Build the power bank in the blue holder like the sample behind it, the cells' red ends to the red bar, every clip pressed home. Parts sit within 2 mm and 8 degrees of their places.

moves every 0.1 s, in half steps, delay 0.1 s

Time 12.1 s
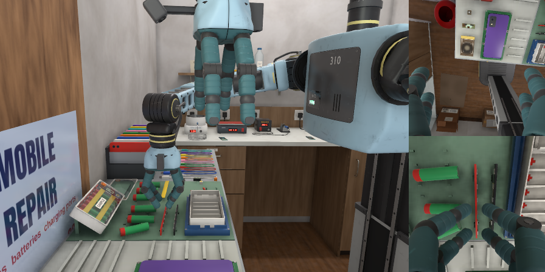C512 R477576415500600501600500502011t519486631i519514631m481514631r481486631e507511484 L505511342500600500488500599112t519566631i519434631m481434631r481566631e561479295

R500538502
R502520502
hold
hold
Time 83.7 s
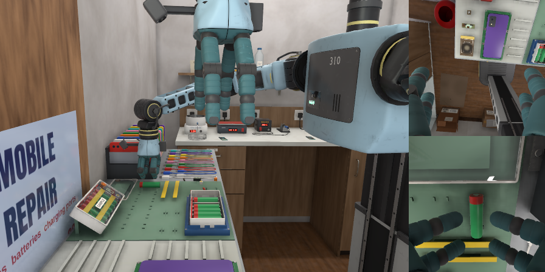C512 R458582472500600500497500600026t518478609i519521609m481521609r481479609e519507514 L505511343500600500488500599112t519566631i519434631m481434631r481566631e561479295

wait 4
R502498500
hold
hold
R502504500
R500514500
R500528500
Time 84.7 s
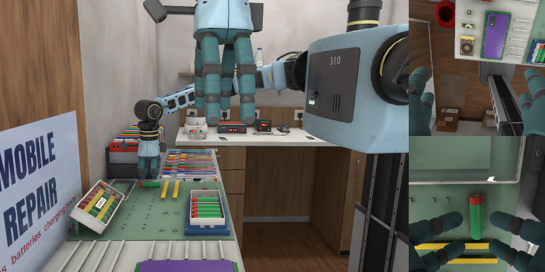C512 R458583472500600500498500600026t518478609i519521609m481521609r481479609e519508514 L505511343500600500488500599112t519566631i519434631m481434631r481566631e561479295

R498536500
R500534500
R502526500
R502514500
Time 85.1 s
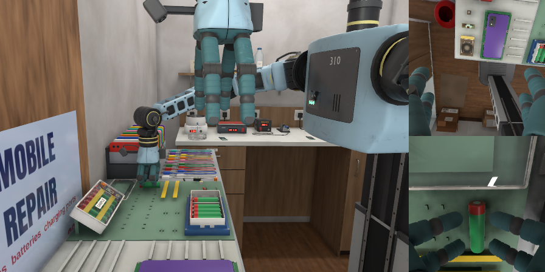C512 R458588472500600500498500600026t518478609i519521609m481521609r481479609e519510513 L505511343500600500488500599112t519566631i519434631m481434631r481566631e561479295

hold
hold
R502500502
Rt500505500i500495500m500495500r500505500
hold
